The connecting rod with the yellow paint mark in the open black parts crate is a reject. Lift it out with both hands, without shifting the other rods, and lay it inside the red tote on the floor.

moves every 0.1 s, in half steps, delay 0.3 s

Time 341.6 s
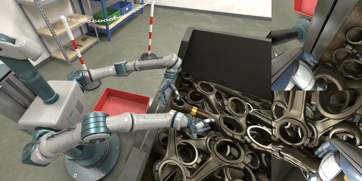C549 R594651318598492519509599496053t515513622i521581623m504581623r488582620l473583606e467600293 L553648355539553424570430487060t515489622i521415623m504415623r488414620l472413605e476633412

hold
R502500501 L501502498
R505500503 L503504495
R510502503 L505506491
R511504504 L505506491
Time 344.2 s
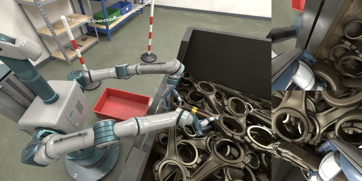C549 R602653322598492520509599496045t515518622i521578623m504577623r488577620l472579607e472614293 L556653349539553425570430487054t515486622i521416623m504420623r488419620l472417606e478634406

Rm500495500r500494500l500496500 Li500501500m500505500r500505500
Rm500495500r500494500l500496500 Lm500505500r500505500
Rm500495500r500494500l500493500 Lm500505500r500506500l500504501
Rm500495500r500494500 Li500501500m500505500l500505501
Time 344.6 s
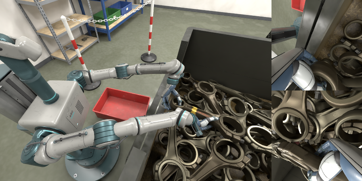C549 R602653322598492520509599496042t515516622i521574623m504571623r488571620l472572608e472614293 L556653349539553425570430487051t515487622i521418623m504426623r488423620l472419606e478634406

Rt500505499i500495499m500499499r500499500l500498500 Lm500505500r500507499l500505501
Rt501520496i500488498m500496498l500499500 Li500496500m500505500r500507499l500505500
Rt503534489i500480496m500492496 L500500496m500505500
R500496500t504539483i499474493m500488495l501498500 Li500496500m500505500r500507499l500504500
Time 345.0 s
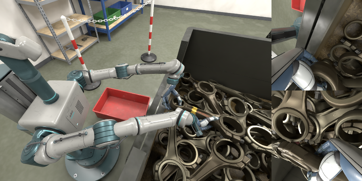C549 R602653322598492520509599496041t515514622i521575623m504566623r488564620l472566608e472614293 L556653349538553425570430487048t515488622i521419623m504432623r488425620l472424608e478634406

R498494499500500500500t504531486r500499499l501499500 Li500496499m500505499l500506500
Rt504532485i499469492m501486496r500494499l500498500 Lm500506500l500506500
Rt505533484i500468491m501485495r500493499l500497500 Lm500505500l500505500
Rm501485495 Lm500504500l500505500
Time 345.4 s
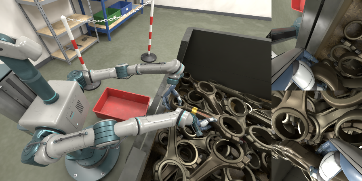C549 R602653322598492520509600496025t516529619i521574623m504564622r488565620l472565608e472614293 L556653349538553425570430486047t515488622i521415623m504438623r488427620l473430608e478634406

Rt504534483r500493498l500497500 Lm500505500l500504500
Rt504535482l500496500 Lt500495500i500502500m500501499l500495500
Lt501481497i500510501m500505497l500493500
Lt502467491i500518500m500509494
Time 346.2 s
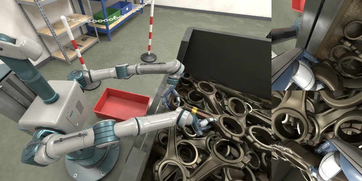C549 R602653322598494520507600495024t516528620i523572623m504562623r488562620l472563608e472614293 L556654349538553424570430486031t516477621i521418624m504446622r488428620l473432608e478634406

R502494497m501485494r500497499 Lt502486496m501522491
Lt502484495i500501500m502524487r501522496
Lt503483493i500499500m502525485
Lr501520495
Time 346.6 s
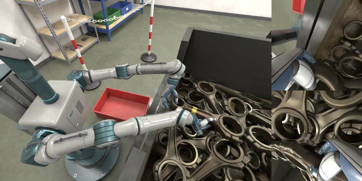C549 R602653322598494520507600495021t515529620i518566622m504563623r488559619l471563608e472614293 L556654349536555425570431483000t516457614i521446619m505447624r488429621l472439608e479633405

R503492495 Lt503483493i500502499m502524486r501518495
R503486495 L502494497t503484494
R503478495 L502492497t503485495
R504468493 L501488498
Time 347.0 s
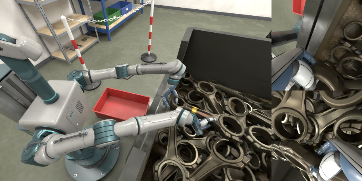C549 R602653323598494520507600495021t516529620i519567623m504563623r488559619l472563608e472614293 L556654349535556425570431481000t516458615i521445619m504448624r487432623l473444607e479632404

R504460493t504533482i501476492m501483492l500497500 L500486500t503484495i499505498m502525484r501513495l500501500
R503450495i501474492m501485493r500495498l501497500 L498480503i499506498l500504499
R501440494 L497476505
R500430493 L494470506
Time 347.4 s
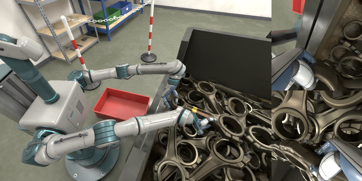C549 R602653323598496520505600494020t516531620i519569623m504565624r488561619l472565608e472614293 L556654349536555425570431483000t516457615i521446619m504449624r487440621l473444607e479632404

R500422493 L492468505
R500416493t505527485r500493498l499494500 L491464504
R500412493 L491460504
R501408494 L490460506
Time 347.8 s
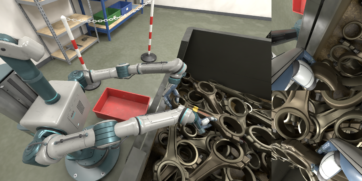C549 R602651323598498521503600493020t515537618i519574623m504570625r488564620l475566608e472613293 L557652349536556425571431483000t516458616i520447619m504450623r487440620l473448606e479631404

R501398494 L490464506i500505498m503524484
R504404493 L490468506
R505414491 L488474505e498506508
Rm501475491r500488497l499502500
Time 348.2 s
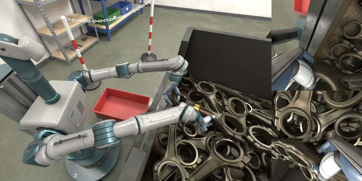C549 R602646323598500521502600492023t514538618i519577624m504573625r489567621l475568608e471611292 L557647349536555425571431484000t516457616i520447619m504452622r488443620l473448606e479628403

hold
Rr500486496l497496500
R502432489r501485496l498501500
R502428489 Lt502484494i500507497r500502499l500501500
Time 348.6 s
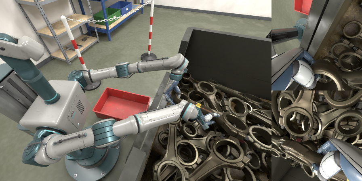C549 R602643323598500521502600492025t513537619i519578624m503576625r487572622l475570608e471611293 L557645349537555425571431485000t517456616i520446619m504455621r488448618l473448606e479627402

Rr501485496l498500500
Re501498491 Li500508497
Rt503517491i501466493m502471492r501486497l499499500 Lt501484493i500509497l500501500
R503442488t503516490i501467492r501487497l499497500e504506481 Lr500499501
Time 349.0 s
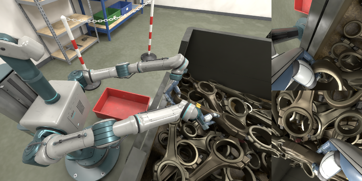C549 R602643323598499521502600493026t514538618i519579624m502579626r487576621l474574608e471610293 L558645349537554425572432486000t517455616i520445619m504456621r488449617l473448606e479627402

Re506512478
Rt504518489i500465492m503470491r501487497l500495500
Rt504519488i500465491r501489497l500494500e501508487
Lt500485493i500511496m503518487r500501500
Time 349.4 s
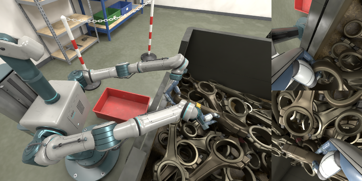C549 R602642324598498522503600494021t516542617i520577624m502579626r487577621l473575607e472611290 L558645349537554424572432487000t518454617i520445620m504456621r488450617l473449606e479627402

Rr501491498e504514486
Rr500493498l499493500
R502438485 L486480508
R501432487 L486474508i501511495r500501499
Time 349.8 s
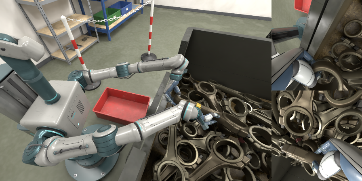C549 R602642324598498522504600494021t516542617i522577624m503578626r488577620l474574607e473614287 L558645348537554424572432487000t518454617i520445620m504456621r488450618l473450606e479627402

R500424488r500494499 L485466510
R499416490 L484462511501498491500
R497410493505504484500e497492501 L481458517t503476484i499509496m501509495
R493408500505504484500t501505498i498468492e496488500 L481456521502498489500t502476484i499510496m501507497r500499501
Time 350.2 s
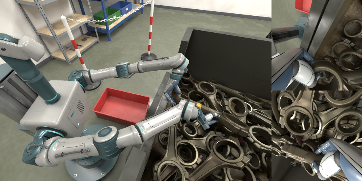C549 R602641324598498522503600494021t516542617i522577624m503579626r487578619l474574607e473616286 L558644348537554424572432487000t518455617i521445620m504456620r488451617l473450606e479627401

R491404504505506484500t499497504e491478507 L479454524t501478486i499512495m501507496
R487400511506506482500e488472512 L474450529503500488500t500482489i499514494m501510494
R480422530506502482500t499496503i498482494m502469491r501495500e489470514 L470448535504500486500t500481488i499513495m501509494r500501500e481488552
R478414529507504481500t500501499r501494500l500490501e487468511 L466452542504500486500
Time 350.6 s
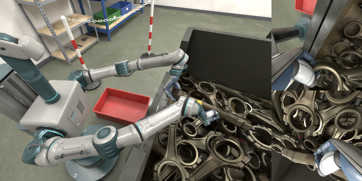C549 R601634325598496522505600494002t519558607i523573624m503578626r487577619l473575607e473615286 L557638351538553424571431487000t520451614i521442620m504456621r488451617l473450606e479624403

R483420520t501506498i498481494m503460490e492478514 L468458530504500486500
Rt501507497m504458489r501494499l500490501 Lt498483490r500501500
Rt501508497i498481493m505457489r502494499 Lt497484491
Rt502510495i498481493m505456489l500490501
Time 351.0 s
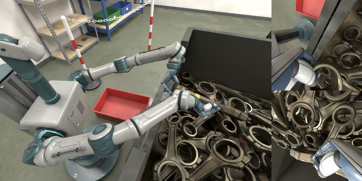C549 R598626331597491521510599493006t518553610i522559622m500587627r486584620l473579607e471609286 L554632357539552424569429487000t523449612i519440621m505457620r488451617l473450606e477622409

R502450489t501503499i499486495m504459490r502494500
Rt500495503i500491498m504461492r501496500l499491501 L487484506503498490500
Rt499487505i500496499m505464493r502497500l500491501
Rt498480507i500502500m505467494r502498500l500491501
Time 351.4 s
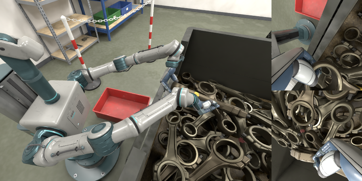C549 R597625332597491521511599493006t517552611i521559622m500588627r486585619l473580607e471608287 L553631358540551424568428487000t524448612i519440621m505456621r488452618l473450606e476621411

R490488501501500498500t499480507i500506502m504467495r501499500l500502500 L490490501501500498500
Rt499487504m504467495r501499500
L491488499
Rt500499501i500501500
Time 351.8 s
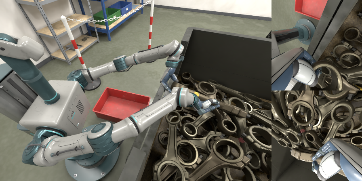C549 R597625332597491522511599493021t515537617i521558622m500589628r487586619l473581606e471608287 L553631358540551424569428488000t523448612i519440621m505456621r488452618l473450606e476622411

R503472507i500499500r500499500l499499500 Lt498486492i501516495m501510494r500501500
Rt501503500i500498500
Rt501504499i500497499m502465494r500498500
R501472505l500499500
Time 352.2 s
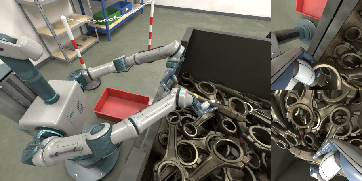C549 R596627331597494522509599491033t515528621i521562623m502590628r487588619l473585606e471608286 L553632357539552424570429487000t522448612i519440621m505456621r488452618l473450606e476621410

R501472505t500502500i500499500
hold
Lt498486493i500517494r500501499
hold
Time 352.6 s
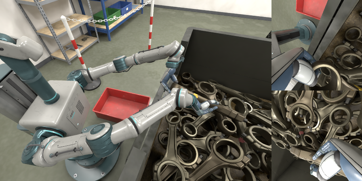C549 R596627332597494522508599492028t516532620i521559622m503590628r487588619l473585605e471608286 L553632358539552424570429487000t522448612i520439621m504456621r488453618l473450606e476621410

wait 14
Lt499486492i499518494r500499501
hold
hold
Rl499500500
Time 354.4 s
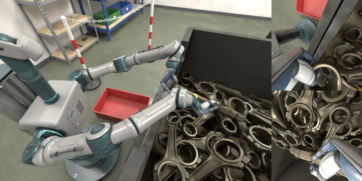C549 R596627332597493522509599492028t516532620i521559622m503591628r487588619l473585605e471608286 L553632358539552424570429488000t523448612i521439621m504456621r488454617l473450606e476621410

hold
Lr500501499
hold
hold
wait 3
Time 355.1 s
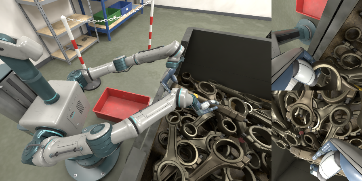C549 R596627331597494522508599492028t516532620i521559622m503591628r487588619l473586605e471608286 L553632358539552424569429487000t523448612i519439621m504456621r488454617l473450606e476621410

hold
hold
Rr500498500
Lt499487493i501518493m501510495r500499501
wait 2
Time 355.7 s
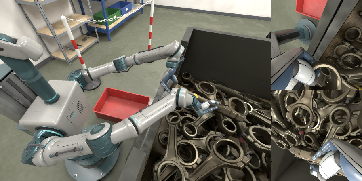C549 R596627331597494522508599492028t516532620i521559622m503591628r487588619l472587605e471608286 L553632358539552424569429487000t523448612i519439621m504456621r488454617l473450606e476621410

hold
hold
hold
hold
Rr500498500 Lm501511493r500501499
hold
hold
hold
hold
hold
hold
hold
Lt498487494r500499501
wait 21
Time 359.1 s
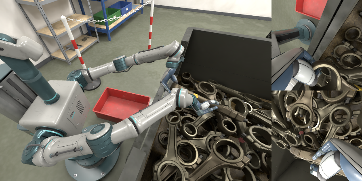C549 R596627332597493522509599492028t516532620i521559622m503591628r487588619l472586605e471608286 L553632358539552424569429487000t523448613i518440621m505456621r488453618l473450606e476622410

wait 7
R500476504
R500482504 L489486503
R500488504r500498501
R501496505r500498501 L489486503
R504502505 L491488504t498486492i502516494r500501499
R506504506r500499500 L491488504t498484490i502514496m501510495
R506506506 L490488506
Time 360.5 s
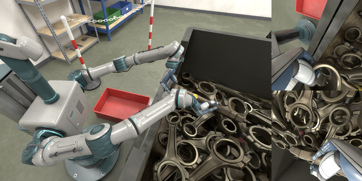C549 R595628331597493522509599492027t516532620i521559622m504590628r487587619l472586605e471607285 L553632357539552424569429487000t523448613i519440621m505456621r488453618l473450606e476622411

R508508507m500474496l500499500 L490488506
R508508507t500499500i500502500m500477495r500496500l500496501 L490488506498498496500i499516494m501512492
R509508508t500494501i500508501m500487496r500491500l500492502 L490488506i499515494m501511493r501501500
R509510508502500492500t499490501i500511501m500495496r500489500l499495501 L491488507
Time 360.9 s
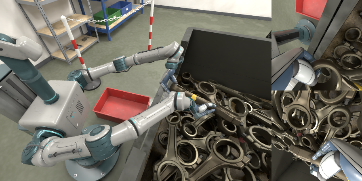C549 R595632331597494522508599492024t516532620i521559622m504583627r488585620l472586605e471608284 L552633357539552424569429487000t523448613i521440621m504455622r488453617l473450606e476623411

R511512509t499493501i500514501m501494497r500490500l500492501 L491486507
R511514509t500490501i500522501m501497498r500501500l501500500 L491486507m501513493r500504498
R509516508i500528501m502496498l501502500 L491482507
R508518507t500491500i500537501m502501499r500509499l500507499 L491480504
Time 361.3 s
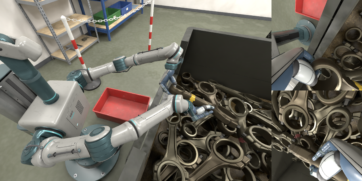C549 R594637331597493521509599493026t515527621i521557622m503579625r488578620l472579607e471608283 L552635357539552424569429486000t523448613i522441621m505453623r488449619l473450606e476623412

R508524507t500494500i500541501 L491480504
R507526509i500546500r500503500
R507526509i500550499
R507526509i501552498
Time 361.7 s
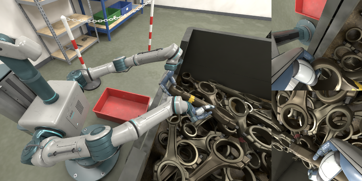C549 R595639331597490521511599493037t515518622i520558618m504581622r488579620l473580607e471608283 L552636358538552424569429486000t524448613i522440621m504452623r487449619l473450606e476624413

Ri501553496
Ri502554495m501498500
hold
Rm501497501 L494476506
